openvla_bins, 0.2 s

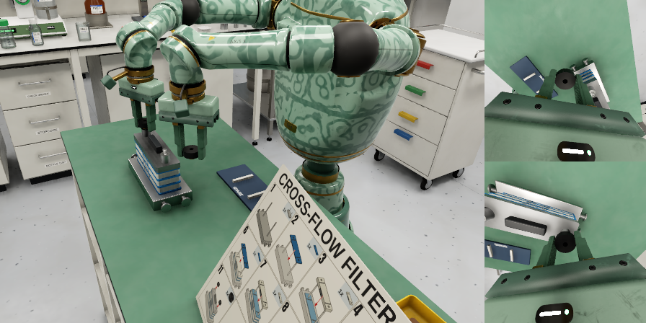R -251 -97 1016, -3 86 51, -85 -29 44, 34. L -106 -21 822, -1 86 51, -97 -14 20, 34. Base. Camera 591, 3 -85 -52

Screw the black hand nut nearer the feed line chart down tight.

128 128 128 126 205 174 57 128 128 128 128 128 128 55 128 128 128
